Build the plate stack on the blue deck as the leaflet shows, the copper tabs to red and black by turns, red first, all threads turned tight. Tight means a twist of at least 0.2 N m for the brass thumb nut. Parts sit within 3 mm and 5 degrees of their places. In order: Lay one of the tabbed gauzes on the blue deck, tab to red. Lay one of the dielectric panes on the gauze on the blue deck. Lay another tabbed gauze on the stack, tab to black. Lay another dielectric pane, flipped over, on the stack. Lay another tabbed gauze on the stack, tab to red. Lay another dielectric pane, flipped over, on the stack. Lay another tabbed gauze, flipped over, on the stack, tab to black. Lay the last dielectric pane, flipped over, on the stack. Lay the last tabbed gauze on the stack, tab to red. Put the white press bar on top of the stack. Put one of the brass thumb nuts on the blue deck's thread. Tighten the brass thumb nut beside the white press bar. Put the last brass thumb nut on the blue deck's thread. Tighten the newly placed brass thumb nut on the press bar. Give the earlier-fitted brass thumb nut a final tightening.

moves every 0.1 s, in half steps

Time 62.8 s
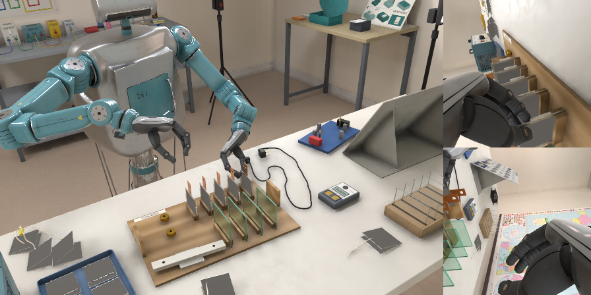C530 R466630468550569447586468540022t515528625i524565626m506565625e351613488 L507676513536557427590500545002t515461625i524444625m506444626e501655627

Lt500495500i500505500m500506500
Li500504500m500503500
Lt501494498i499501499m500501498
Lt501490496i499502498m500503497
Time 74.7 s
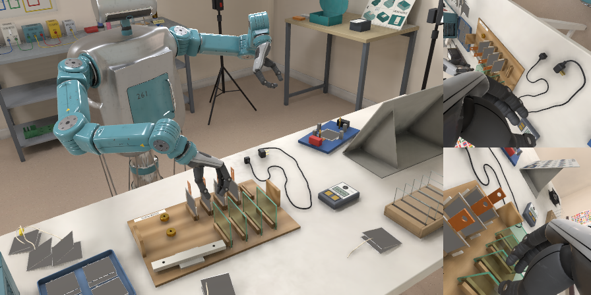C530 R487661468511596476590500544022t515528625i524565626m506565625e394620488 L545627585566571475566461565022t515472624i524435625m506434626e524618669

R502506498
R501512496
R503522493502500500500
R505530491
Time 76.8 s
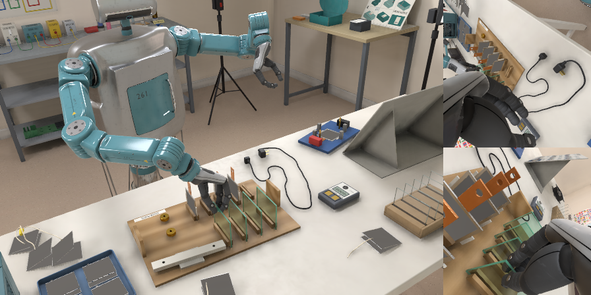C530 R488672465512597477590500544000t516538625i524553627m506553626e398625490 L545627585566571475566461564022t515472624i524435625m506434626e524618669

Rt501512495i498493497m500497497
Rt502519492i497490496m500494496
Rt502520492i497490496m499493496
Rt502518493i497489496
hold
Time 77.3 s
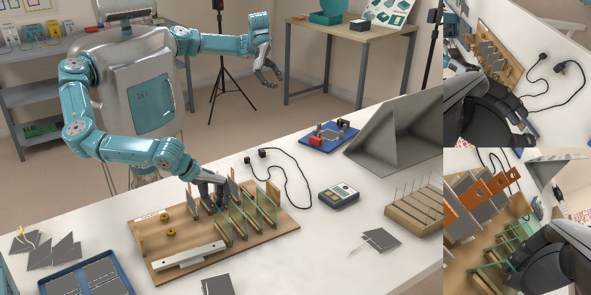C530 R488672465512597477590500544000t515540624i524553626m506553625e398625490 L545627585566571475566461564022t515472624i524435625m506434626e524618669

hold
R500496500 L495506491498500500500
R500492500 L487512480496502501500
R500486500 L472522464494506503500
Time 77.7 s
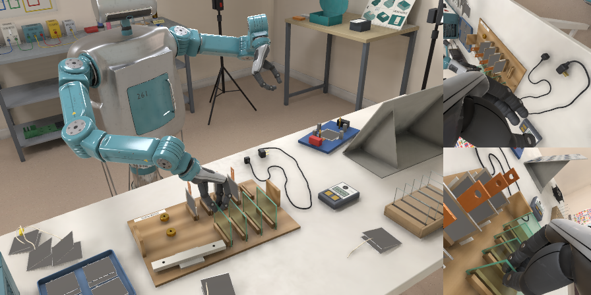C530 R488671465512597477590500544000t515540624i524552626m505553625e398625490 L543629582565571473567463564022t515472624i524435625m506434626e524619668

R498478500 L460530448490508503500
R498470500 L452538435486510504500
R498460500498502498500e491478491 L446544425484512504500
R492448501495502493500e474478486 L441546422485514506500
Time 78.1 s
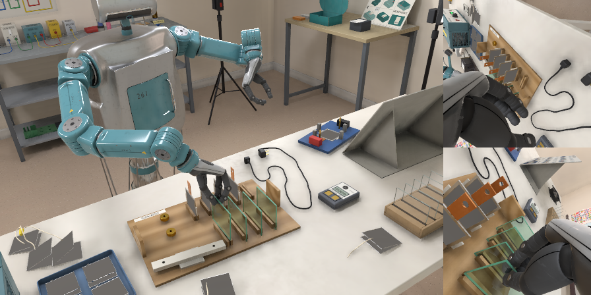C530 R488664465513596476590499543000t515540624i524552626m505553625e397622489 L532637567560570462573471562022t515472624i524435625m506434626e523626661

R486436502492502487500e457482482 L441546422485514506500
R474430504489504481500e436486481 L441546422484512504500
R466422505486506474500e420486482 L441546422484512504500
R459418508483506470500 L441546422484512504500
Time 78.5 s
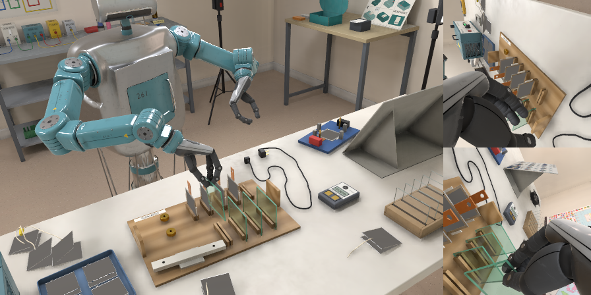C530 R483648465526590466591489541000t515540624i524552626m505553625e383618486 L519647549553568449579481558022t515472624i524435625m506434626e520636651

R453422509483506470500 L441546422483512507500
R449426510483506470500 L443548422483512507500
R447430508484506472500 L443548422484514504500
R449442508484504474500 L443546422484514504500
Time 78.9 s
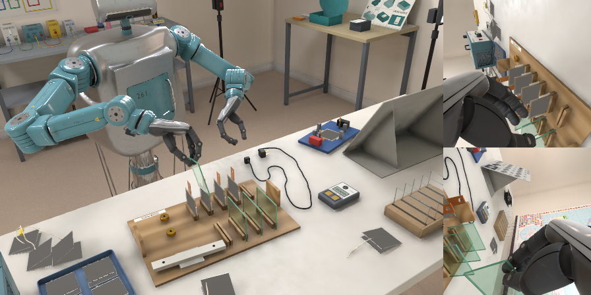C530 R472632467542578453589475539000t515540624i524552626m505553625e364615485 L506657532545563437585491551022t515472624i524435625m506434626e514645640

R453458507486504476500 L444546424484512504500
R464476505491502483500 L449542429486510504500
R476490504495502491500 L456536440488510504500
R490498502 L471526458490508503500
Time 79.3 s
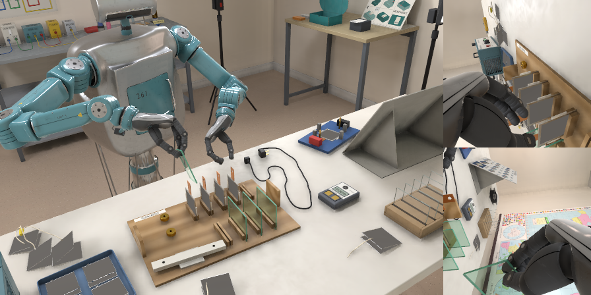C530 R466627468549569448586468539000t515540624i524552626m505553625e352613487 L495665517537559428589498545022t515472624i524435625m506434626e506651630

L482516474
L492508489496502501500
hold
L500500500500500500500
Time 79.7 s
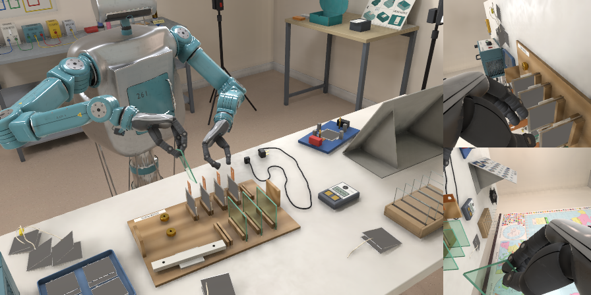C530 R466627468549569448586468539000t515540624i524552626m505553625e352613488 L493667515536557426590500544022t515472624i524435625m506434626e504652628

hold
Ri497489495m500494497
hold
L504504497
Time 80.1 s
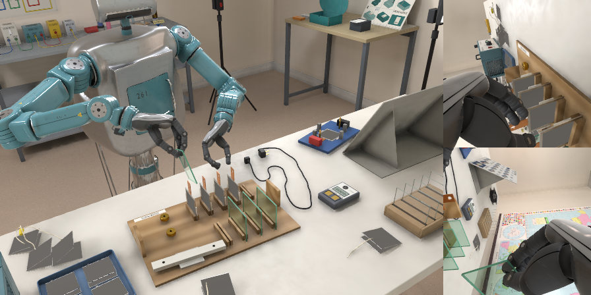C530 R466627468549569448586468539000t515540624i524552626m506554625e352613487 L493667515536557427590500544022t515472624i524435625m506434626e504652628

L505510493
L508520487
L509526480
L509526480
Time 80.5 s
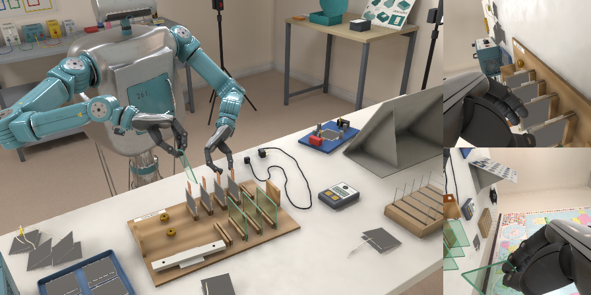C530 R466627468549569448586468539000t515540624i524552626m506554625e352613488 L495671512536557426590500544022t515472624i524435625m506434626e503652626

L509522482
L508520485
L506518487
L505514491
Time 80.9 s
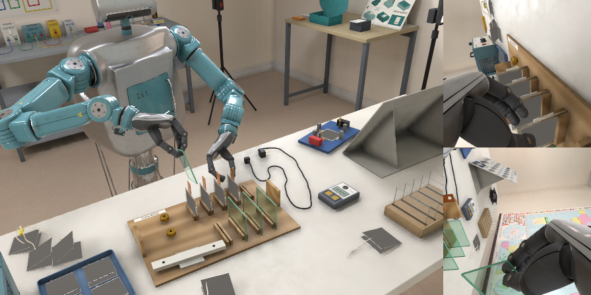C530 R466627468549569448586468539000t515540624i524552626m506554625e352613488 L496676509536557427590500544022t515472624i524435625m506434626e502652624

L505508493
hold
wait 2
Lt500495500i500505500m500505500
hold
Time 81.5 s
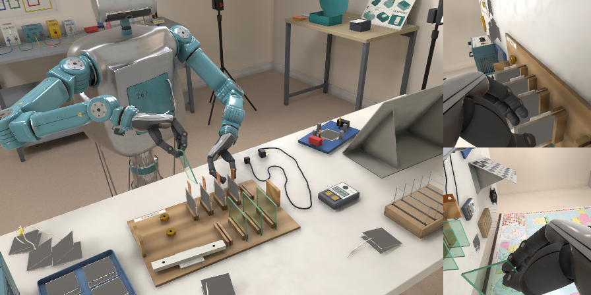C530 R466627468549569448586468539000t515540624i524552626m506554625e352613488 L497676508536557427590500544020t515471624i524436625m506435626e502652623

Li500505500m500506500
Lt500496500i500506500m500506500
Lt500496500i500505500m500506500
Lt500496500i500506500m500506500
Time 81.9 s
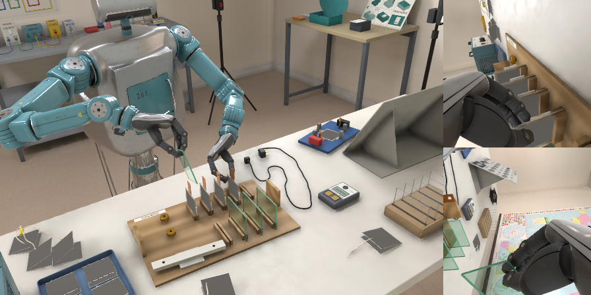C530 R466627468549569448586468539000t515540624i524552626m506554625e352613488 L497676508536557427590500544007t515465624i524443626m506443626e502652623

Lt500496500i500506500m500506500
Lt500496500i499505500
Lt500496500
Lt500497499i499502499m500502499
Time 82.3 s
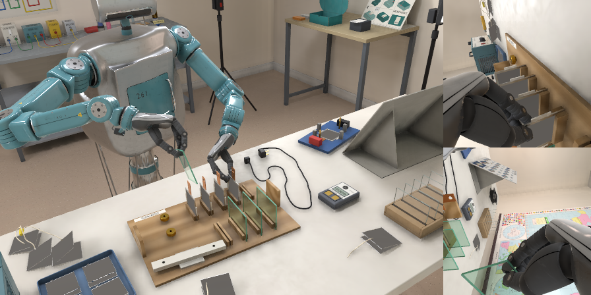C530 R466627468549569448586468539000t515540624i524552626m506554625e352613487 L497676508536557427590500544000t515463625i524448626m507448626e502652623

Lt500494497i499504498m500504497
Lt501490496i499506498m499505497
Li499505498
R498500502498498498500 Lt501490497
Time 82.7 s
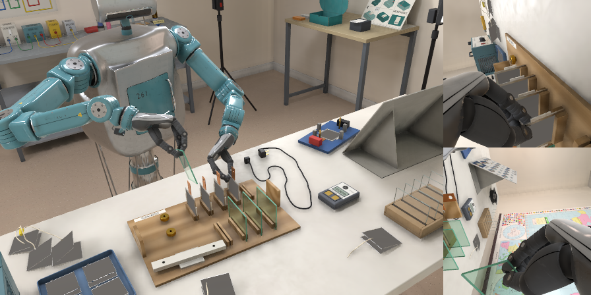C530 R466627468549569448586468539000t515540624i524552626m506554625e352613487 L497676508536557427590500544000t515462624i524449626m506449625e502652623

R501500506496496499500 L500496500
R502502512490490502500 L500490500
R503504520484484502500 L500482500
R504506528480480503500 L500470500
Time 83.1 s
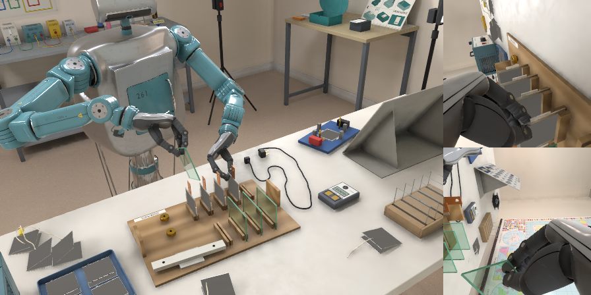C530 R466627470553566447583472547000t515540624i524552626m506554625e351613488 L497674508536557427590500544000t515461624i524449625m506449625e502651623

R505508532476476502500 L500460502
R505506534474474502500 L503450510500498502500
R505508534474474504500 L509438519498494502500
R505508536474474504500 L517428530499492504500
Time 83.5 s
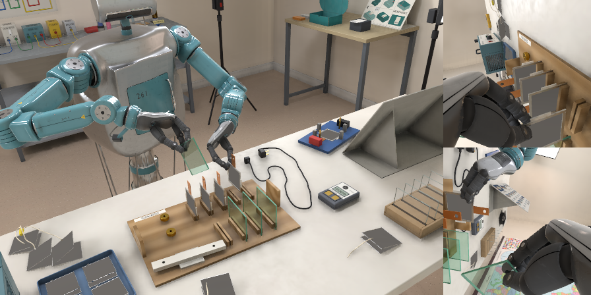C530 R468629477561557446573484566000t515540624i524552626m506554625e351613488 L498663510537557427589501546000t515461624i524449625m506449625e505648624

R505506536474472504500 L523422543499490504500
R505506534474472504500 L528420552499488506500
R507508533474474502500 L531418556499488506500
R507508533474474502500 L533420558499488506500
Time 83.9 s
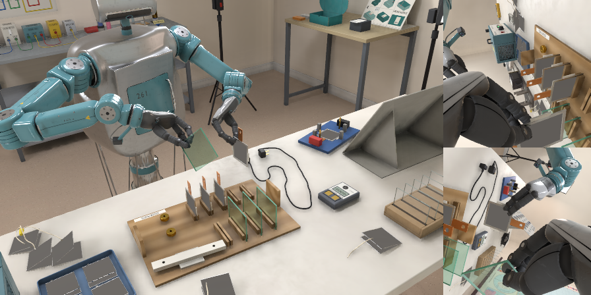C530 R470630485570549448559500581000t515540624i524552626m506554625e352613487 L504646521541558430585505553000t515461624i524449625m506449625e512644631

R505508534474474504500t504518493i497489495 L533422560497488507500
R505506534474474504500 L534422562497488507500e524478537
R505506534474472504500 L534424562499488504500
R507506531474472504500e514496496 L534426562499488504500
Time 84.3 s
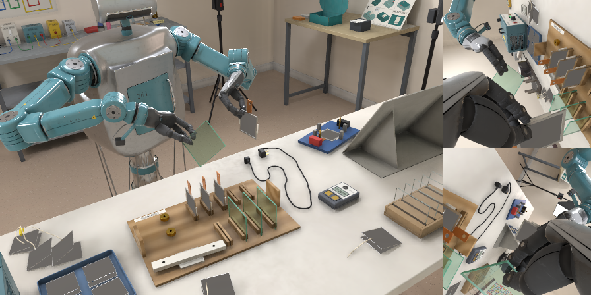C530 R471631492579542455541518589000t515540624i525551625m506554625e355614487 L511630534545559433579509560000t515461624i524449625m506449625e517639639

R507506531474474502500 L536426563499488506500
R505508532474474502500 L536428565499488506500
R505508534474474504500 L537428567497486507500
R507506531474474504500 L537430569497486507500
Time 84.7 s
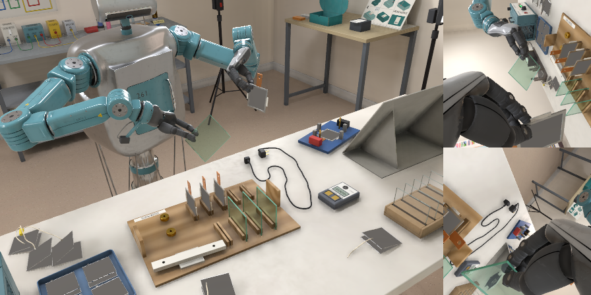C530 R473633498585536462525535590000t515540624i525551625m506554625e358614486 L518616546548560436574513567000t515461624i524449625m506449625e522631648

R507506531474474504500 L539434571499488506500
R507506531474472504500 L537442567499488504500
R507506531474472502500 L534452562499490504500
R507506531474474502500 L528466550499492504500
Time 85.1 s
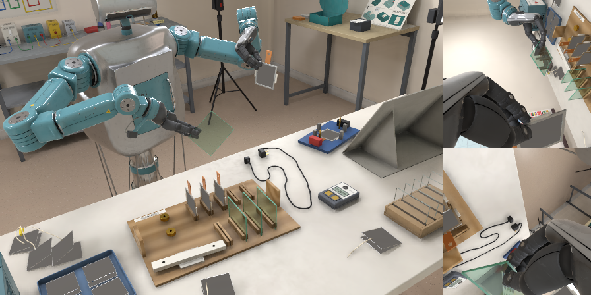C530 R475634507591532475504554584000t515540624i525551625m506554625e364615485 L527601563551561440566517573000t515461624i524449625m506449625e524624658

R507506531474474504500 L520478535498494502500
R507506531474474504500 L511490519
R507504531474474504500
R507506531476474504500
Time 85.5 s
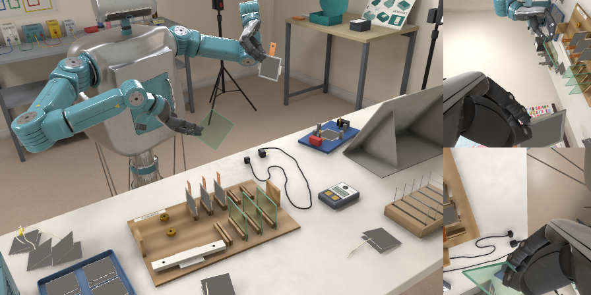C530 R476635514594531487487569571000t515540624i525551625m506554625e370614484 L530598568552561440564518575000t515461624i524449625m506449625e524623662

R507506531476474502500 L500500500
R507506531474474502500
R507504533474474504500
R509504531474474504500
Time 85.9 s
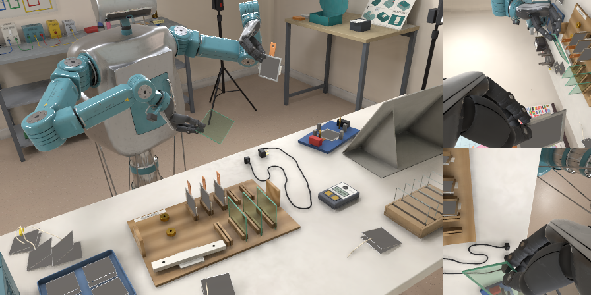C530 R478636521595532500472581553000t515540624i525551625m506554625e377614484 L530598568552561441564518575000t515461624i524449625m506449625e524622662

R509504531474474502500
R509504531474474502500 Lt500490497
R507506531474474504500
R509504531474472504500
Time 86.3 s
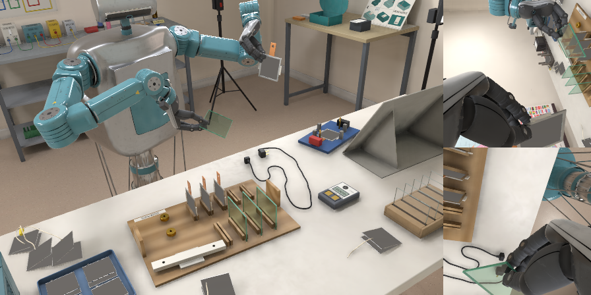C530 R479638527593535510463587532000t515540624i525551625m506554625e386612485 L530598568552561441564518575000t515461624i524449625m506449625e524622662

R509504533474472504500e539480504
R509504533474474502500
R507504533474474502500
R507504531476476504500
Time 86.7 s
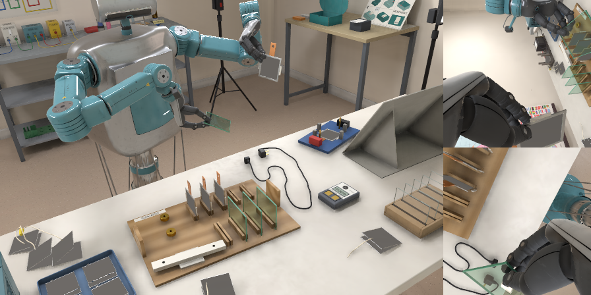C530 R481639536588542523457590504000t515540624i525551625m506554625e395608486 L530598568552561441564518575000t515461624i524449625m506449625e524622661

R508502527478478503500
R505502521482482503500
R504502514488488502500
R501502506494494501500 L500500500
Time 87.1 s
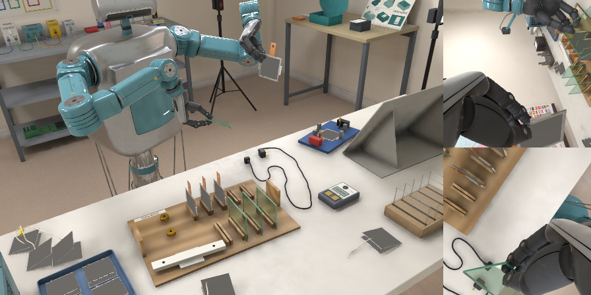C530 R483640541584547528455588486000t515540624i525551625m506554625e401606488 L530598568552561441564518575000t515461624i524449625m506449625e524622661

R500500502t505519492i496488495
hold
hold
B500501499
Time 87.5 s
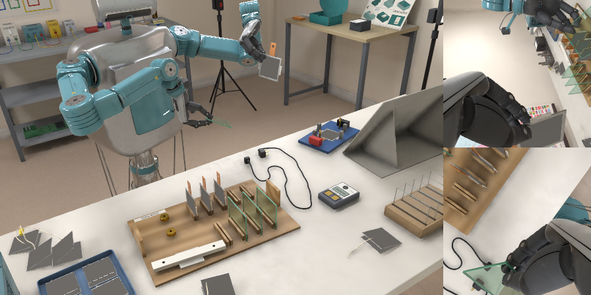C530 R483640541583547529455588485000t516540624i525551625m506554625e402606488 L530598568552561441564518575000t515461624i524449625m506449625e524623662

B500505497
B500510494
B500516490
B499522487
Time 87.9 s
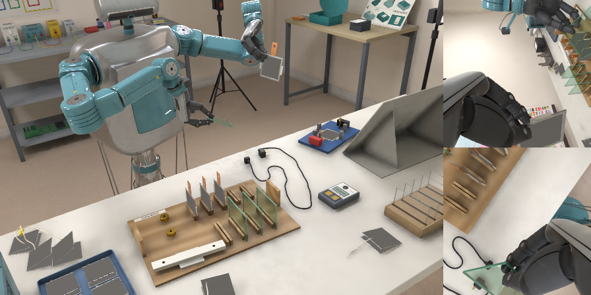C530 R484640542584547527455588486000t516540624i525551625m506554625e402606492 L532598568551561440565518574000t515461624i524449625m506449625e528623662

B499527483
B500532480
B500536478
B500541475
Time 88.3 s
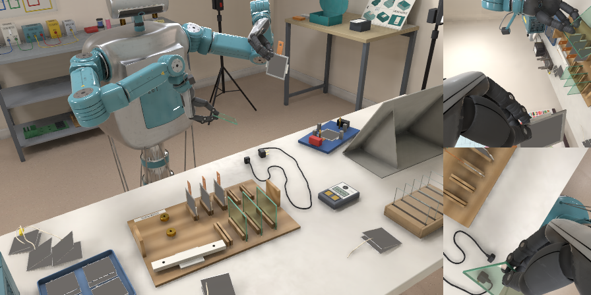C530 R489640548585547522454588489000t516540624i525551625m506554625e404606503 L538598571547561437569518570000t515461624i524449625m506449625e539622666

B500545472
B501549469
B501553467
B500557465
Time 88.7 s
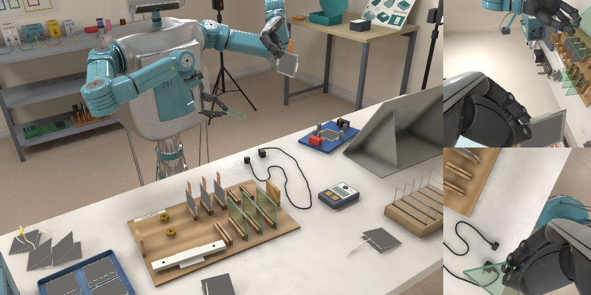C530 R497640557587547514453588493000t516540624i525551625m506554625e408606520 L548598575541561433576518563000t515461624i524449625m506449625e558622669

B500560463
B501563461
B501565459
B501567458
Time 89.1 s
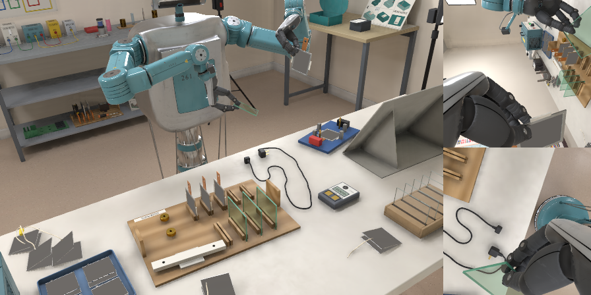C530 R508640567588547503453588499000t516540624i525551625m506554625e415606541 L561598579533561428583518553000t515461624i524449625m506449625e583622671

B501569457
B502571456
B502572455
B501572455
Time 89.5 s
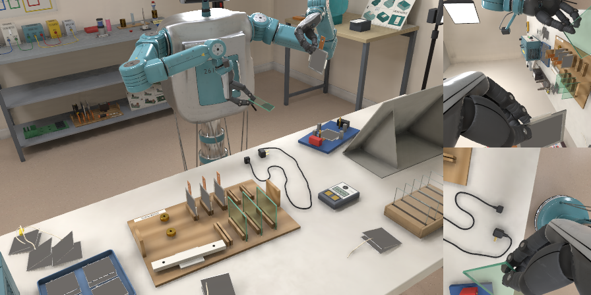C530 R523640577588547491453588505000t516540624i525551625m506554625e427606563 L577598581523561424589518541000t515461624i524449625m506449625e611622669

B501572455
B501571455
B501571456
B501570457
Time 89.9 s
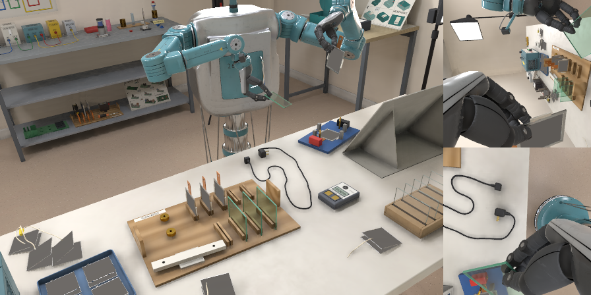C530 R538640584586547479454588512000t516540624i525551625m506554625e442606584 L593598581512561422594518528000t515461624i524449625m506449625e638622663

B502568458
B502566458
B501564460
B500562462
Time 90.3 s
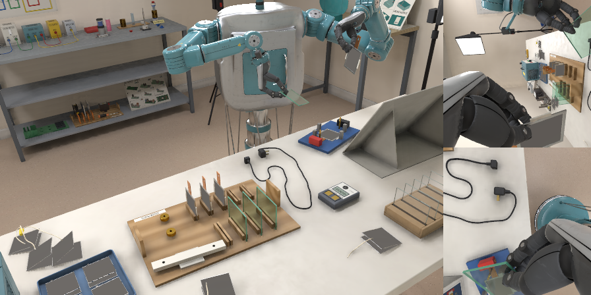C530 R552640588583547469456588517000t516540624i525551625m506554625e458606601 L605598579503561421597518517000t515461624i524449625m506449625e663622654

B500559464
B500555465
B501551468
B501547471
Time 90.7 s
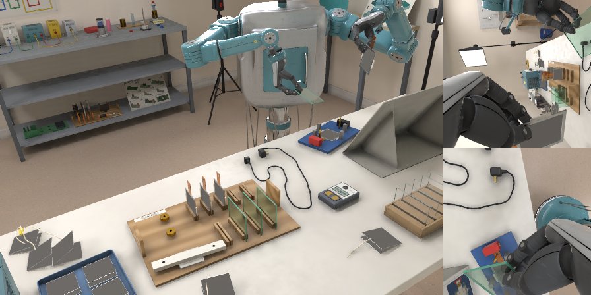C530 R566640592579547460458588522000t516540624i525551625m506554625e473606614 L618598576494561421598518506000t515461624i524449625m506449625e683622645

B500543473
B500539476
B500534479
B500529482
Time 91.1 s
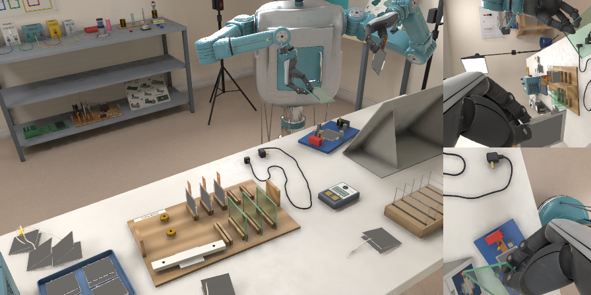C530 R576640592575547454460588525000t516540624i525551625m506554625e485606622 L627598573487561422598518499000t515461624i524449625m506449625e696622637

B499524485
B499519488
B500513491
B500508495
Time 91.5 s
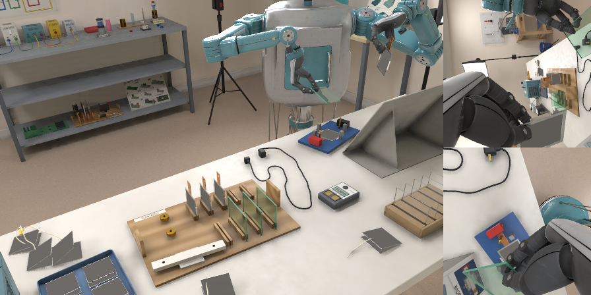C530 R582640593573547451461588527000t516540624i525551625m506554625e491606626 L632598571484561423598518494000t515461624i524449625m506449625e703622632

hold
hold
hold
R502508502
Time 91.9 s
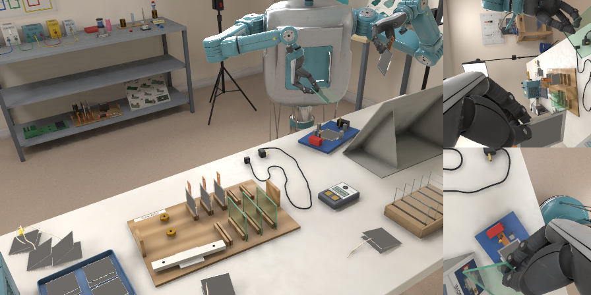C530 R582640593573547450461588527000t516540624i525551625m506554625e491606626 L631598571484561423598518494000t515461624i524449625m506449625e703623632

R505520503502500498500
R509538507506500497500
R510556511507500495500
R514572514507500495500
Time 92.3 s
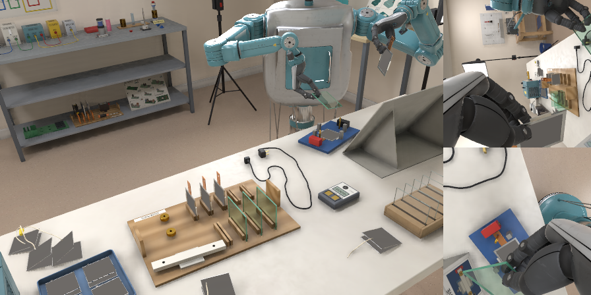C530 R583647594574547452463588530000t516540624i525551625m506554625e492611627 L632598571484561423598518494000t515461624i524449625m506449625e703623632

R515578516509500495500
R514574514509500495500
R512564512507500495500
R510546511505500495500
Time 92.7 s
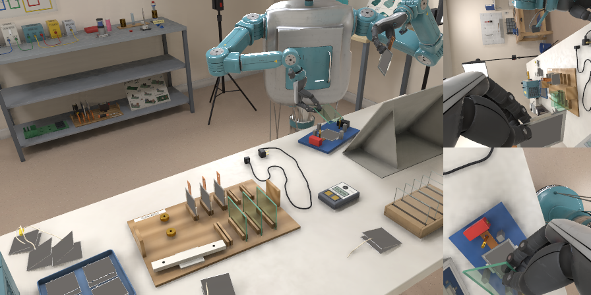C530 R587663597576547455466587535000t516540624i525551625m506554625e493620628 L632598571484561423598518494000t515461624i524449625m506449625e703623632

R505526507
R502512502
R500504500
hold
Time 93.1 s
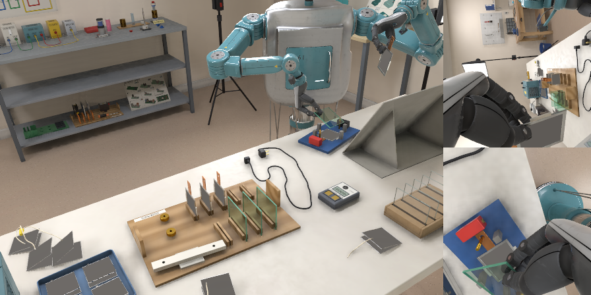C530 R588667598576547456467587536000t516540624i525551625m506554625e493623628 L632598571484561423598518494000t515461624i524449625m506449625e703622632

hold
R500504500
R500510500t506520492m500492496
R502518500
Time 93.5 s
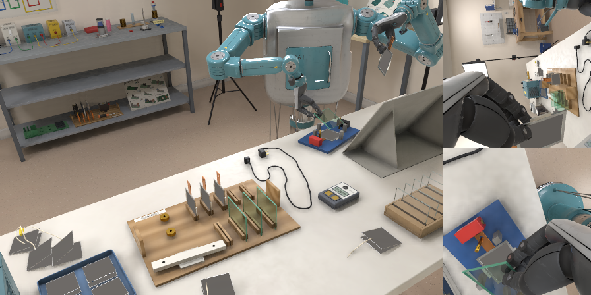C530 R588668598576547455467587536000t516540624i525551625m506554625e493623629 L632598571484561423598518494000t515461624i524449625m506449625e703623632

R502522500
R502522500
R500522500502498502500m499493497
R500524502
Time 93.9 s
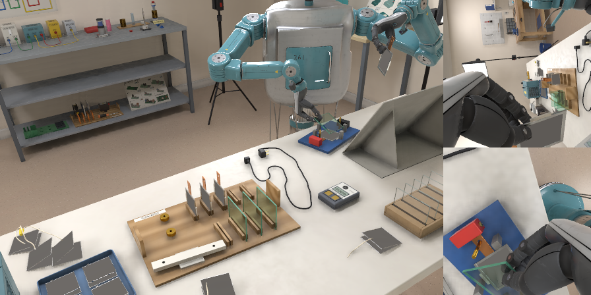C530 R588673598576548457466587537000t516540624i525551625m507554625e494625629 L632598571484561423598518494000t515461624i524449625m506449625e703623632

R500522500
R500520500
R500520500500500502500
R500522500503500504500
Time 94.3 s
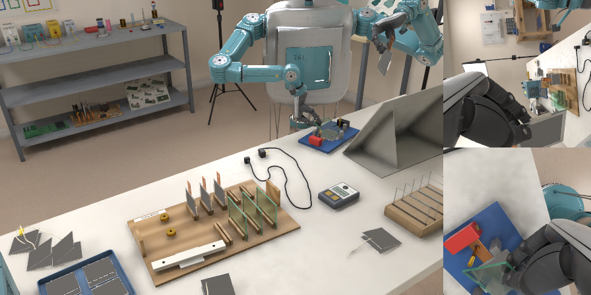C530 R588678598576549457465586537000t516540624i525551625m507554625e494628629 L632598571484561423598518494000t515461624i524449625m506449625e703623632

R500520500503502508500
R500518500503502510500
R502518500505500509500
R502518500505500509500
